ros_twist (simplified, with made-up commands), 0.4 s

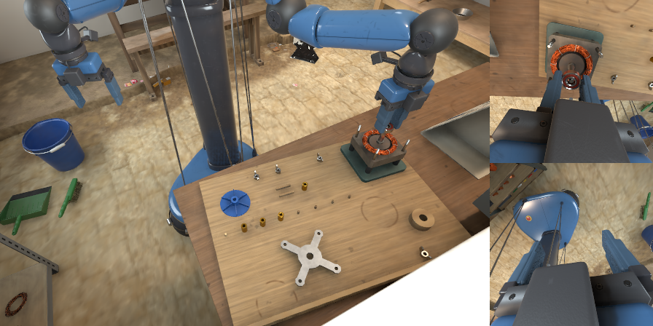R 215 -245 181, 0 0 -100, 0 -100 0, 94. L 336 481 147, 0 0 -100, 27 -96 0, 31. Base. Camera 812 155 635, -62 -3 -79, 3 100 -6

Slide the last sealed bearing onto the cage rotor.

right_twist: {linear: {x: 0.000, y: 0.000, z: 0.000}, angular: {x: 0.00, y: 0.00, z: 0.00}}
right_gripper: {position: 0.094}
left_twist: {linear: {x: 0.001, y: 0.001, z: -0.076}, angular: {x: 0.00, y: 0.00, z: 0.00}}
left_gripper: {position: 0.025}
cmd_vel: {linear: {x: 0.000, y: 0.000}, angular: {z: 0.000}}
